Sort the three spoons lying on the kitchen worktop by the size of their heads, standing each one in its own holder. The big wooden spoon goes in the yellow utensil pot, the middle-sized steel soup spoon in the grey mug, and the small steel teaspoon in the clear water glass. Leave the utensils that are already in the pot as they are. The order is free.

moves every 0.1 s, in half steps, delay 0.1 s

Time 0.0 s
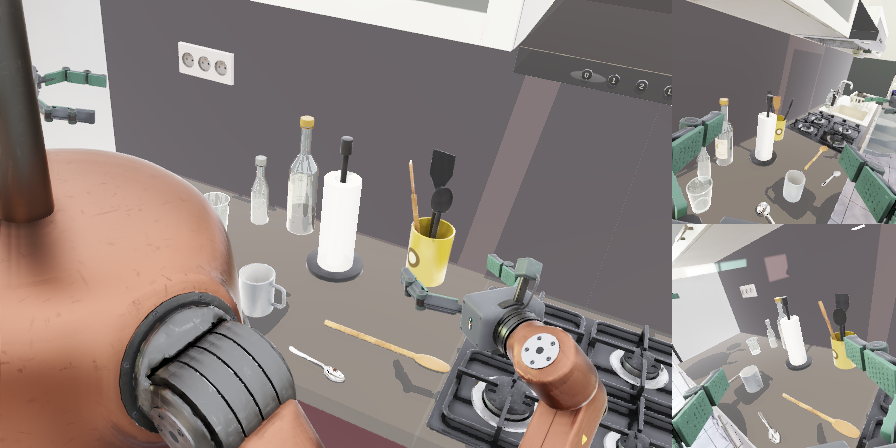C531 R558636447470514594595497531138e542680326 L399612539598512516515512402138e331669469

hold
R500502500 L500502500
R500510500e504504492 L500510500e496508498
R500522500e507512485 L500522500e494518495
R500536500e512522482 L500536500e491530494
R500546500e510534483 L500546500e492542496
R500558500e507544483 L500558500e494552492
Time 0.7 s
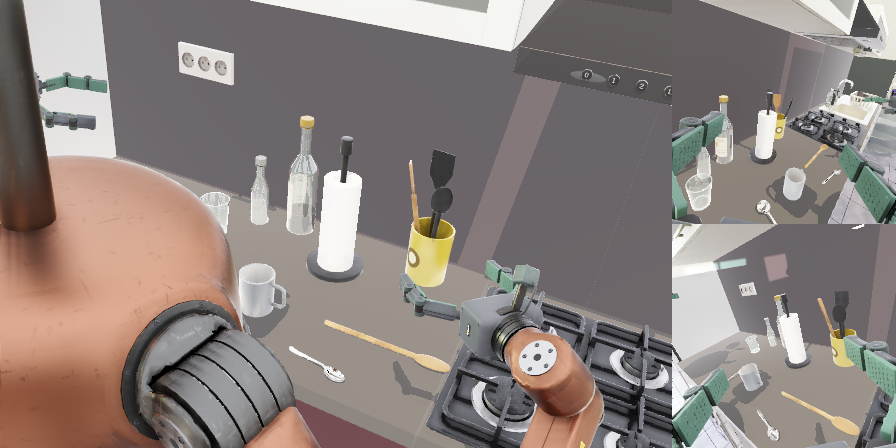C531 R558641447470514594595497530138e543682324 L399617539598512516515512402138e330672469

R500570500e501550484 L500568500e498560490
R500568500e501552484 L500568500e499558491
R502564499e502550489 L500562500e498556494
R502554499e506548491 L502554499e496552498
R500556500e507550493 L502554499e497552500
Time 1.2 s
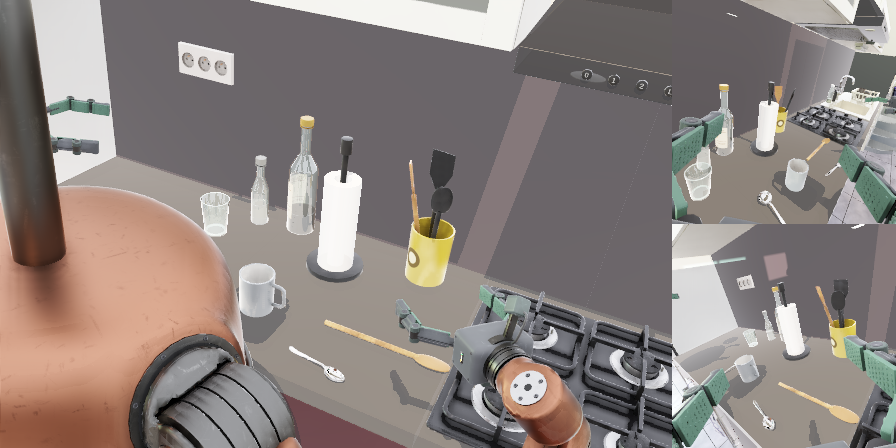C531 R558653447470514594595497530138e544692321 L399630539598512516515512402138e329684467

R500556500e507552493 L500556500e497554500
R500560500e505554494 L500560500e499556498
R500560500e504554492 L500560500e499556498
R500558500e505552494 L500558500e499556498
R500558500e505552494 L500558500e500556500
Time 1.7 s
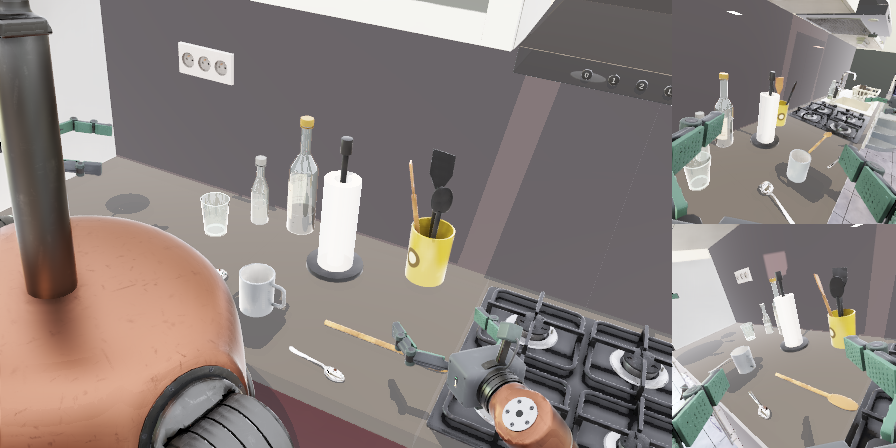C531 R558664447470514594595497530138e544700320 L399640539598512516515512402138e329692467

R500558500e505552494 L500558500e500556500
R500556500e507552495 L500556500e500554500
R500556500e507552495 L502556499e500554500
R500558500e505552494 L502558499e500554500
R502558499e505552494 L502556499e500554500
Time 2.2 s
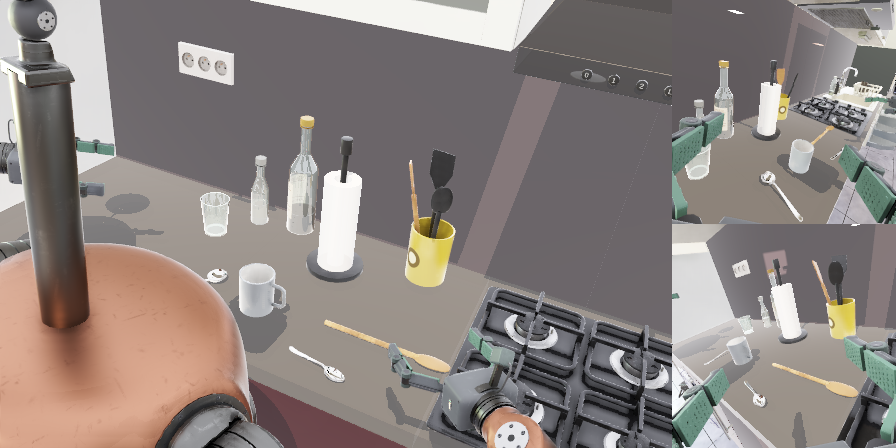C531 R558675447470514594595497531138e545711319 L399651539598512516515512402138e329703466

R500558500e505552494 L500556500e500554500
R500556500e505552494 L500556500e500554500
R499556498e507552495 L500556500e502554499
R499554498e505552494 L500556500e502556499
R499550498e510548493 L499550498e501552502
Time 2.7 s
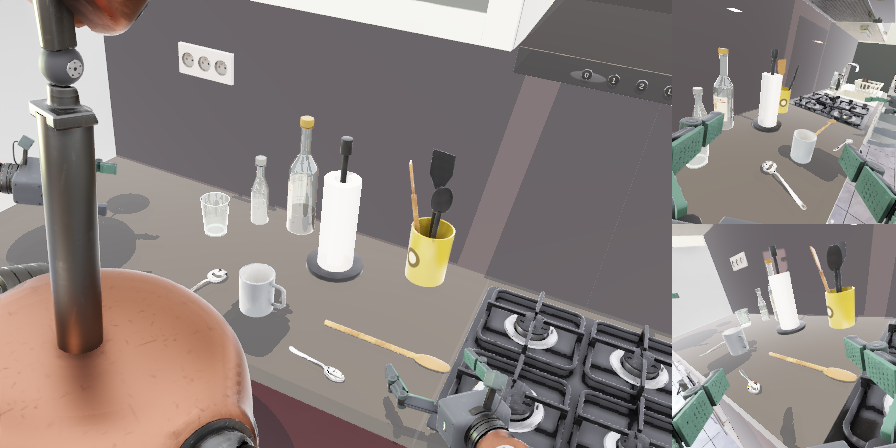C531 R558686447470514594595497531138e547721317 L399663539598512516515512402138e329714466

R500542500e515544494 L499542498e499548506
R500530500e513530494 L499530498e498536504
R499516498
hold
hold
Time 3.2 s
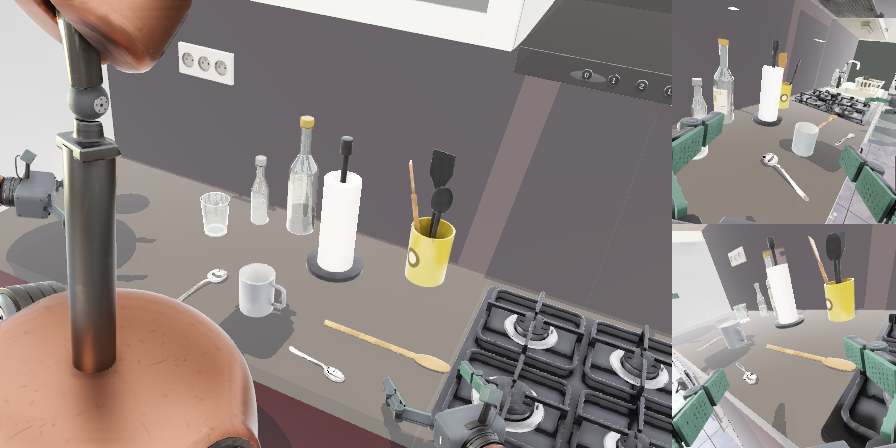C531 R558693447470514594595497530138e549729316 L399669539598512516515512402138e329723467

hold
hold
hold
hold
R501500509495506506460 L525508487501506509460
R504502519489514515460 L553516475503514518460
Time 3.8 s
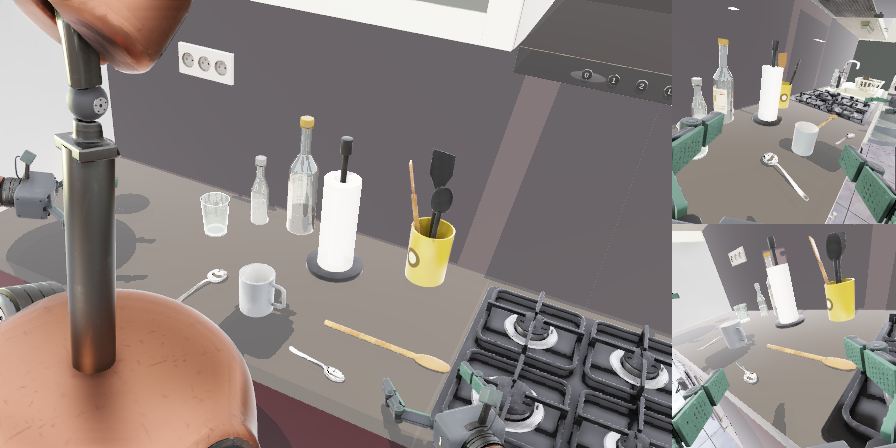C531 R558693447470514594595497530138e549729316 L399670539598512516515512402138e329723467

R505502528482522523460 L589524460504520527460
R506504530478526528460 L612530451505524531460
R506502530476528529460 L626532444506524533460
R506502530475528530460 L630534441506524533460
R506502530475528530460 L631534440506526533460
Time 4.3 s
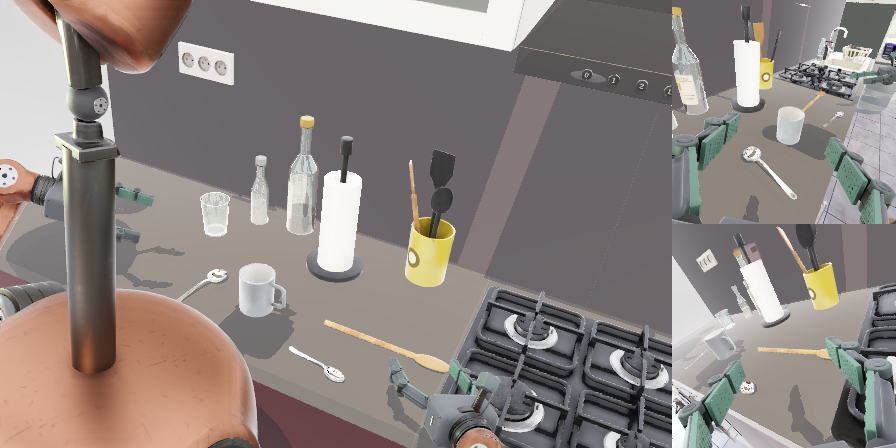C531 R559694453482523596598515515100e555720314 L418675531596529503499516401106e328718472

R506502530475528530460 L631536440506526533460
R506504530475528530460 L631538440506526533460
R506504530475528530460 L633538439506524533460
R506502530475530530460 L633538439506524533463
R506502530473530531500 L631538440506524533500
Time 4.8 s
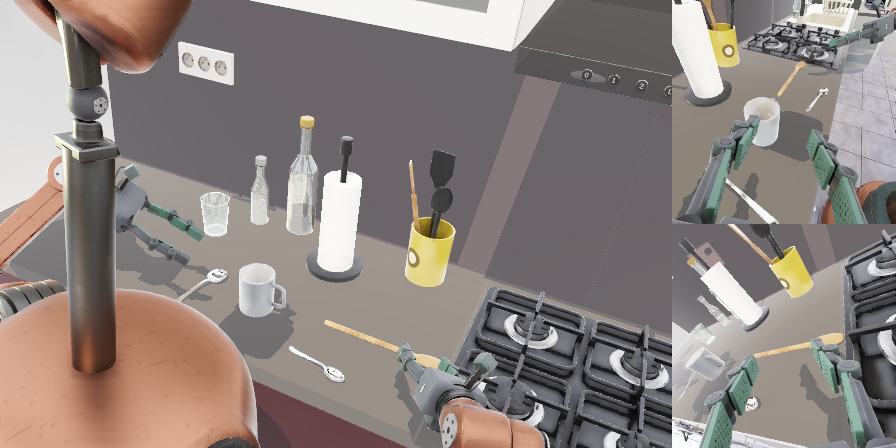C531 R560694459495538592592537490063e569702318 L446683518584552488476517404056e330702493

R505502528475528530500 L627538441506524530500
R507502527475528530500 L620538445505522528500
R507502524478526525500 L608534449506520525500
R505500521482522523500 L594530456504518524500e577388586
R504500519482520520500 L584528463505516521500e594426579
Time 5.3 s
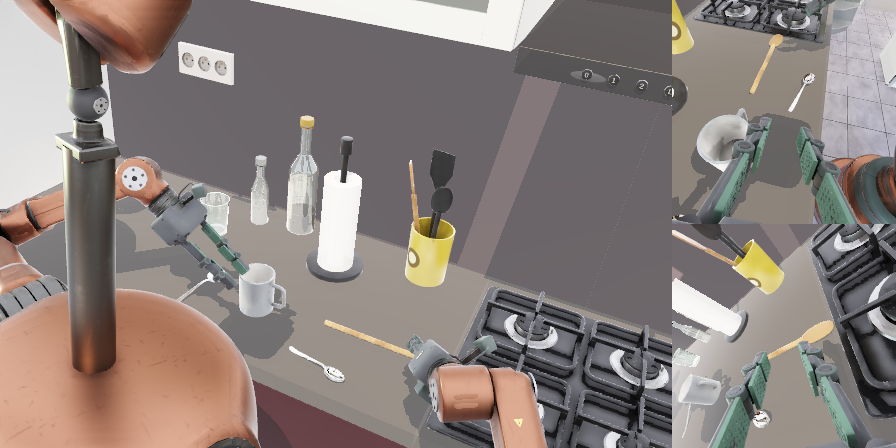C531 R561695465503552585580550467040e577695331 L470690507569569478458513410037e344678515

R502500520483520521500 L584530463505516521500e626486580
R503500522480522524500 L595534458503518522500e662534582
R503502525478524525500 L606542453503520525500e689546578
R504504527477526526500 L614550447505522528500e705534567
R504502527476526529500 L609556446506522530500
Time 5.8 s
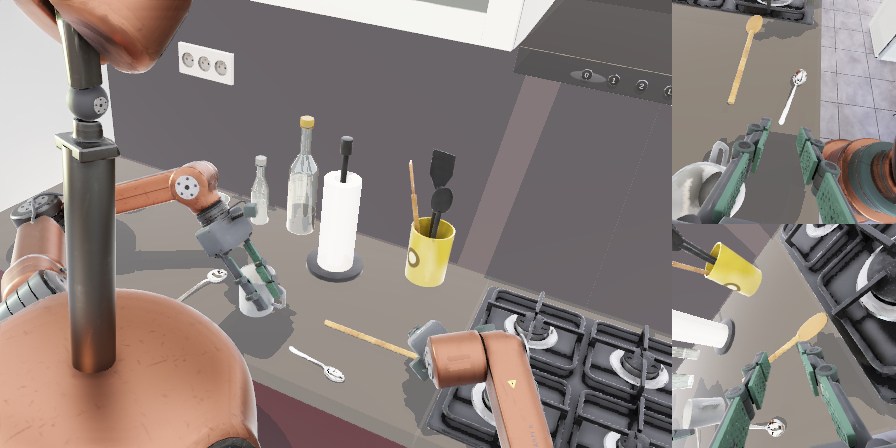C531 R562695469506564577565556449040e582691344 L488698499554579471445507417037e374680530

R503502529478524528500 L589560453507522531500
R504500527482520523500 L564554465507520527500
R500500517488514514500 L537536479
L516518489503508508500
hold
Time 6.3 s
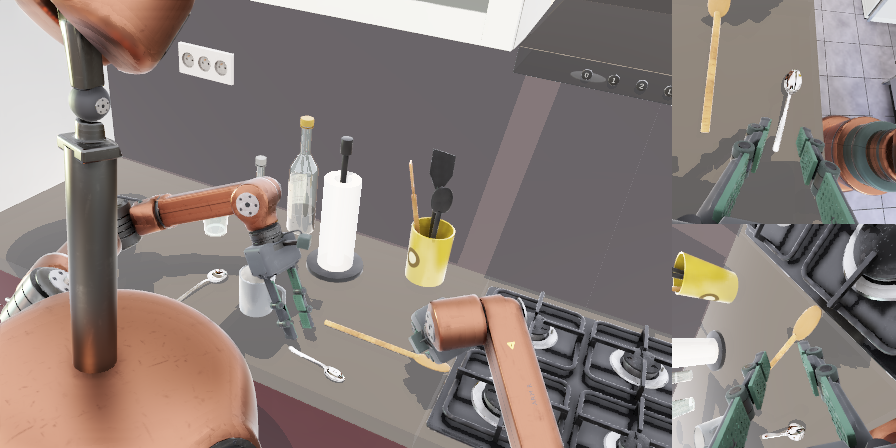C531 R563696474505573568549557434040e584688356 L501707492537588469435500424037e400682534

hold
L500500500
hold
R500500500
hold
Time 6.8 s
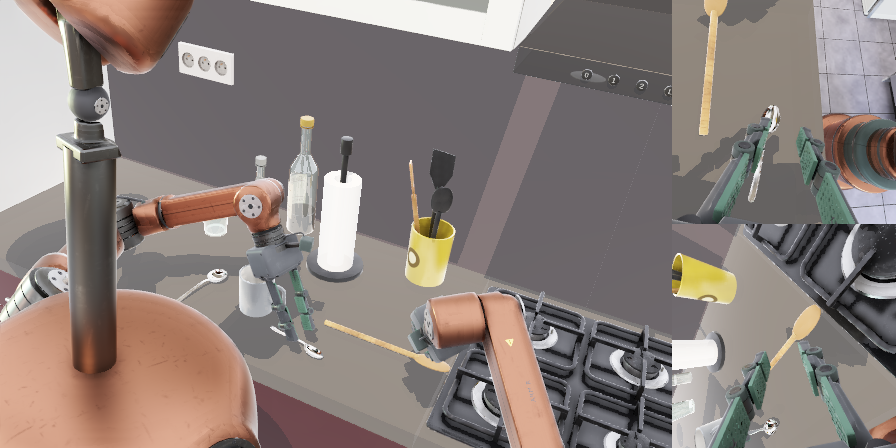C531 R562696474506573568549557434040e584688357 L501707492536588469435500424037e400682534

hold
L486492525507500510488
L471484549514500517500
L457478571522500524500
L452482578524500527500
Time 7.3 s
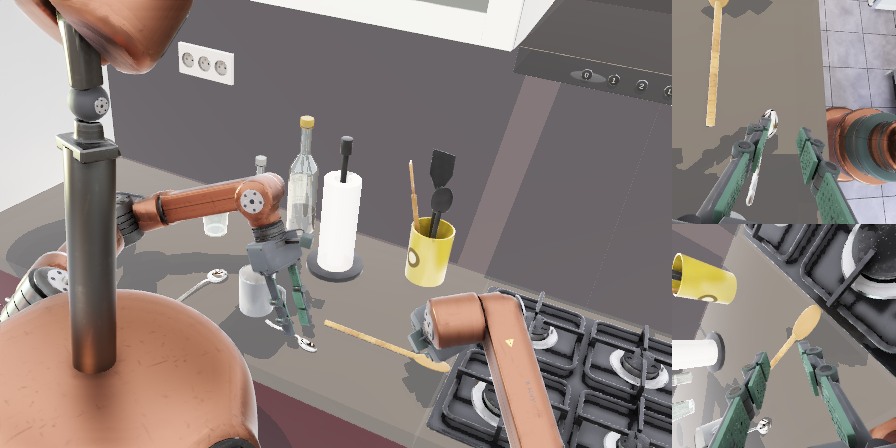C531 R563696474506573568549557434040e584688357 L499706496532591472435500424037e400680535

L455496575525500529500
L462512565525500529500
L475516544
L487512524511500512500
L494504509
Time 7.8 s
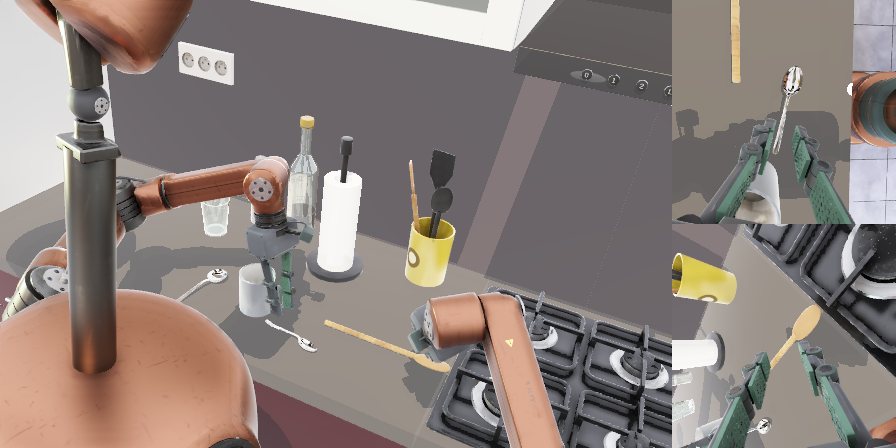C531 R563696474506573568549557434040e584688356 L492706509516598486434500424025e401671536

hold
hold
hold
L502522496
L503546493500498500500
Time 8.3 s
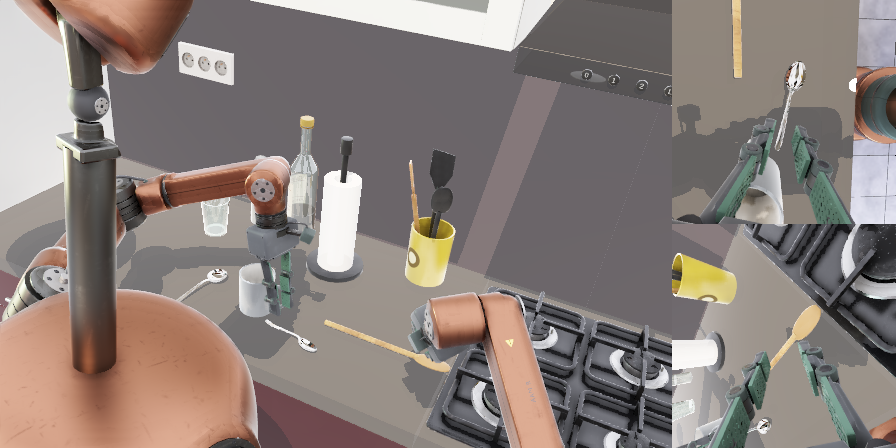C531 R563696474506573568549557434040e584688356 L491707510515598487435500424025e402670536

L504564492
L504566492
L504556495
L504542495500498500475
L503526498
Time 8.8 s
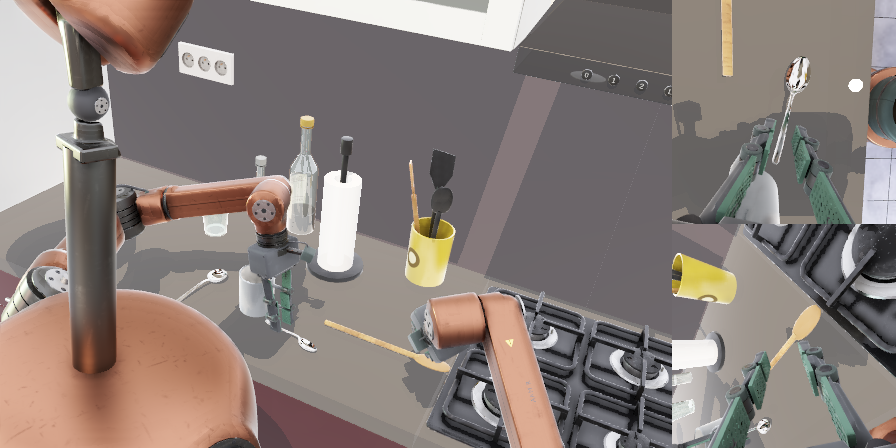C531 R563696474506573568549557434040e584688356 L492719508514598487435500424025e401676535

hold
hold
hold
hold
hold
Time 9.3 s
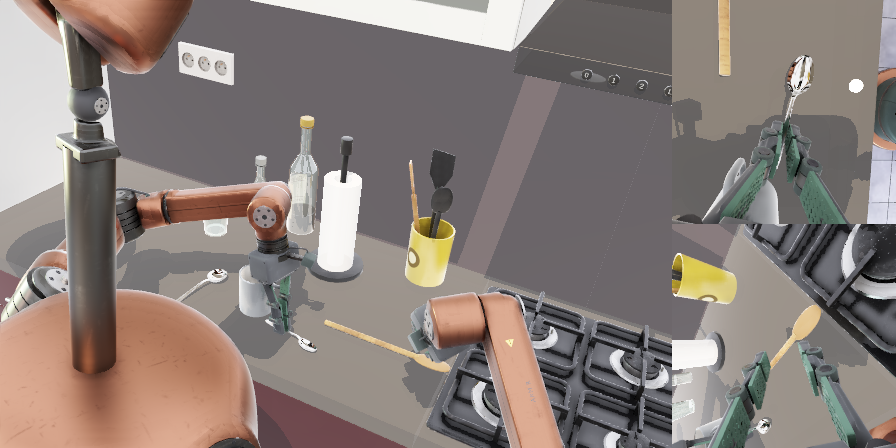C531 R563696474506573568549557434040e584688356 L492720508514598488436500423007e401677535

hold
R501502509495504511500 L498480494
R501504519491510518500 L495456489502496503500
R501506526485516527500 L487424482502490510500
R501508529481520533500 L477404477505482518500e533412506
R501508529479522536500 L464388476508478529500e537370504
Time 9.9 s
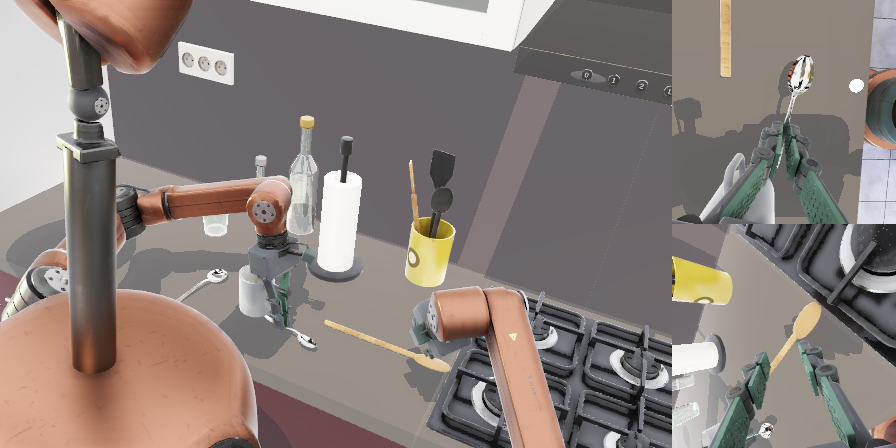C531 R563697477502577564540558429040e584688363 L491713507512599489438499421007e404671536

R502506528479524536500 L451382485511476536500e532342497
R501508526476524536500 L440384505511478541500e521336488
R499508527475526534500e498494546 L431390526513482542500e510342479
R499508527475526534500e493486563 L426400551514488544500e499354471
R499508530474526533500 L423410571516496545500e494368467
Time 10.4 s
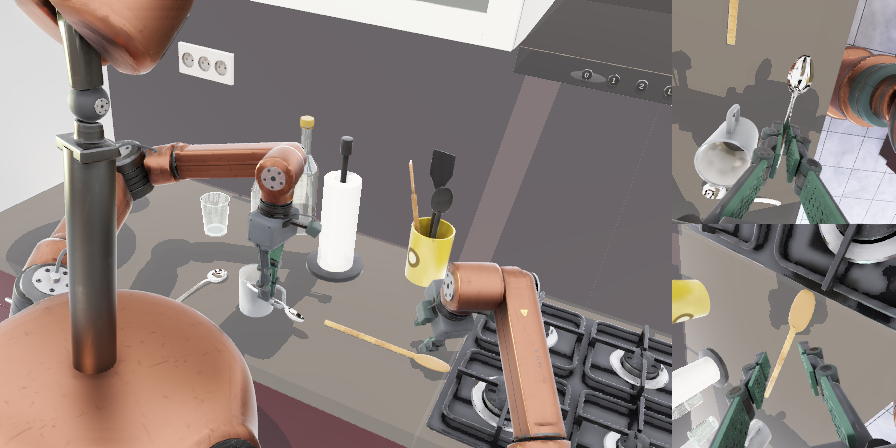C531 R563698482491585552513553416040e583686376 L481692506489599497451491413007e407640534

R501508529473526531500 L425422589518502543500e494378463
R499512527472528529500 L427434602520510542500e495392462
R499510527473528528500 L430444612522514538500e493404461
R498510526472528527500 L431452618522520536500e493414461
R498514526471528525500 L436460625524524532500e489426464
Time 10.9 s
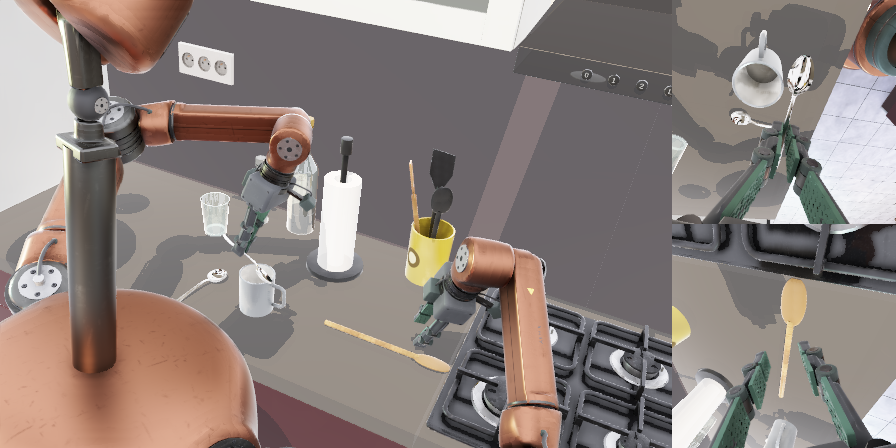C531 R563700487481590539489538408040e581684386 L468679523464593507452488413007e406623528

R497514524468528524500 L438466631525528529500e485432464
R496518522468528524500e484474555 L440472634525530526500e484444470
R495520521469528522500e485468549 L442476638527532525500e480462478
R496522515469528519500e487472541 L446482640526534523500e475482488
R496524512473524517500 L449486643526534521500e469498497
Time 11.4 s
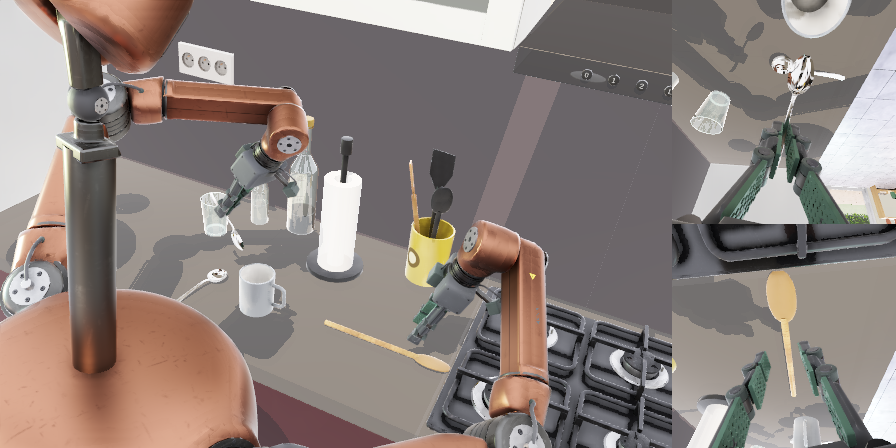C531 R563703492471592525467514407040e578679398 L456672548450581529440491421007e403610521

R497518507481518511500 L452490648527536518500e464504501
L455492648529536517500e461508503
L458496649527536515500e461510503
L460498649529536514500
L466504650528534512500
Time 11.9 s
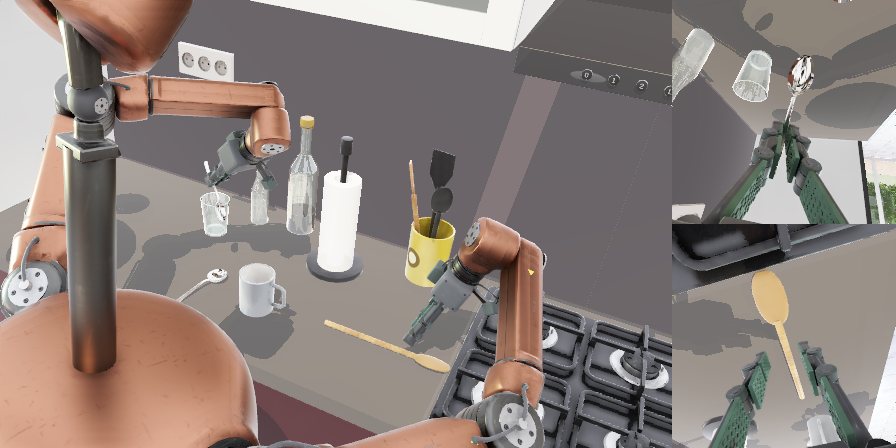C531 R562706494466593516456500410040e576677403 L446670576449568553425495434007e397610521

L471508647527534511500
L478510630526534509500
L485510608525532507500
L493508571521526505500
hold
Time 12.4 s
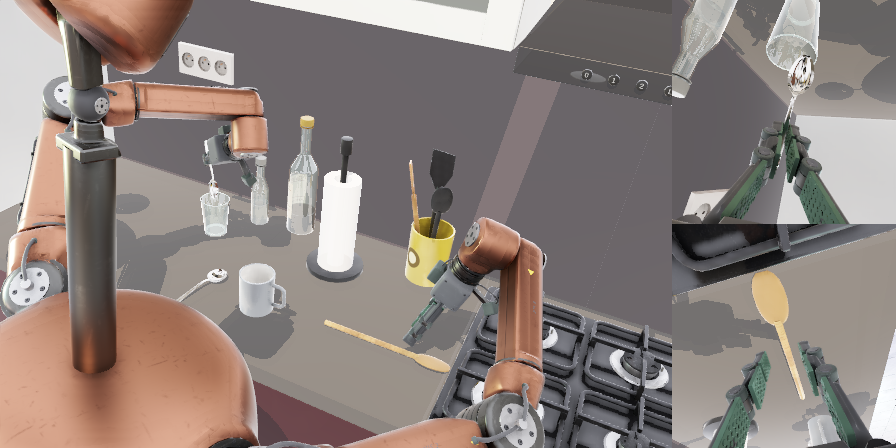C531 R562707494466593516456500410040e576677403 L440671603458554573413499451007e390614523

L502502513506508501500
L504500502
hold
hold
L502530499
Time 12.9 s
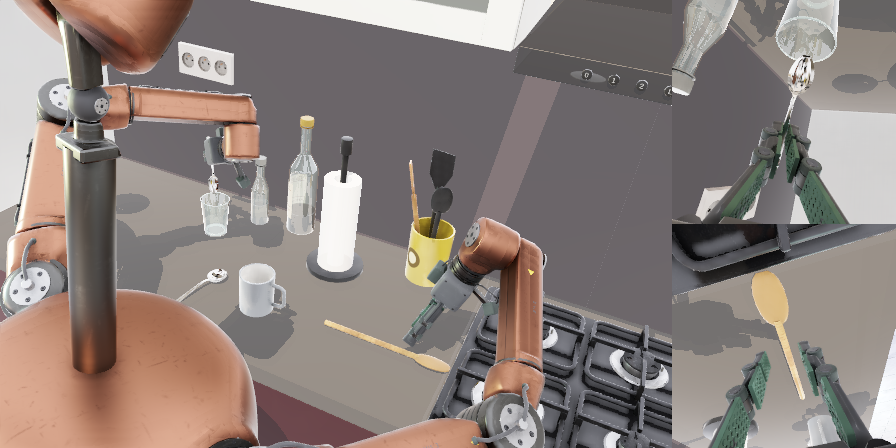C531 R562707494466593516456500410040e576677403 L440671608462549578410500457007e388615523

L502560496
L502594496
L505608497e525530519
L504608495e528532519
L504594495e526526516
